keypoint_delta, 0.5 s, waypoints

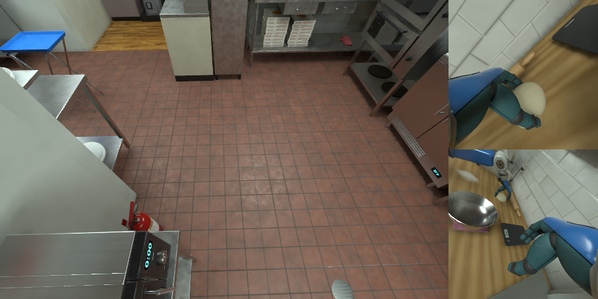R 2194 576 -782, 6 100 7, 67 -9 74, 60, tips 15 9 124, 21 84 126, 4 84 125. L 2318 759 -320, 0 100 0, -100 0 -4, 72, tips 15 -1 125, 21 -88 125, 4 -89 125. Base. Camera 838, 0 83 56, 100 1 0

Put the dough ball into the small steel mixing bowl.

R498500500506500504500499498t500500500i500500500m500500500 L500460500504500499495501499t500498500i500501500m500501500 B500500500
